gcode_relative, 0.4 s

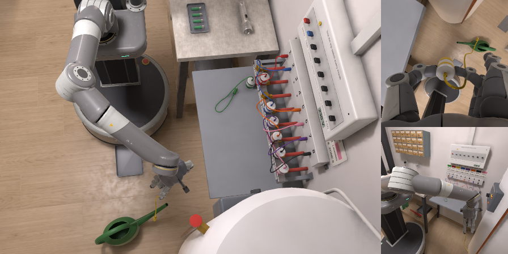R 681 260 87, 1 16 -99, 46 -87 -14, 32, tips 0 -27 157, 30 98 176, 0 29 160, -30 102 174. Base. Camera 955 191 1597, -30 9 -95, 11 99 6

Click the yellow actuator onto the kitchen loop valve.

G91 G1 X0.0 Y0.0 Z0.0 A0.0 B0.0 C0.0 S17.9
